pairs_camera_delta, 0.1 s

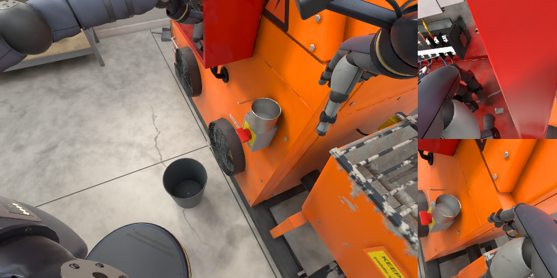R 192 -62 330, -2 56 83, 37 -77 53, 96, tips 15 -12 123, 21 106 124, 4 106 125, -13 107 122, -28 104 102. L 5 -304 673, 26 69 68, -66 64 -40, 8, tips 17 -31 106, 18 -64 108, 7 -43 75, -10 -40 66, -22 -39 59. Camera 1406, 2 -56 -83

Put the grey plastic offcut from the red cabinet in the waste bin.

R: position x=+0 y=+0 z=+0 | L: position x=+2 y=+2 z=+1 rotation rx=+1.8 ry=-2.0 rz=+1.0 grip=+1 thumb thumb_x=+0 thumb_y=+0 thumb_z=-1 index index_x=-1 index_y=+1 index_z=+0 middle middle_x=+0 middle_y=+0 middle_z=+0 ring ring_x=+0 ring_y=+0 ring_z=+0 little little_x=+0 little_y=+0 little_z=+0
